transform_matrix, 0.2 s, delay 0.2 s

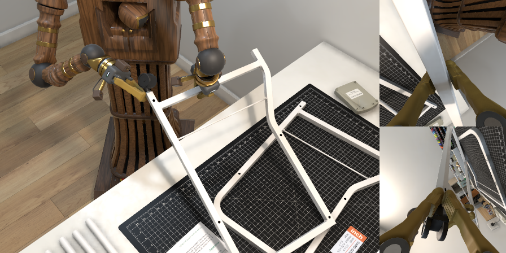R 445 87 1002, 61 78 -14, -64 38 -67, 0. L 391 252 977, -40 -11 -91, -76 -52 39, 8. Camera 1299 252 1878, -65 -2 -76, -5 100 1
right matrix: 0.464 -0.640 0.612 0.445 -0.500 0.381 0.778 0.087 -0.731 -0.667 -0.144 1.002; gripper: 0.000
left matrix: 0.517 -0.757 -0.399 0.391 -0.847 -0.521 -0.109 0.252 -0.125 0.395 -0.910 0.977; gripper: 0.008

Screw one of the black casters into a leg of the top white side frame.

right matrix: 0.473 -0.638 0.607 0.442 -0.493 0.379 0.783 0.090 -0.730 -0.670 -0.135 1.003; gripper: 0.010
left matrix: 0.518 -0.757 -0.398 0.393 -0.846 -0.522 -0.108 0.250 -0.126 0.392 -0.911 0.978; gripper: 0.000
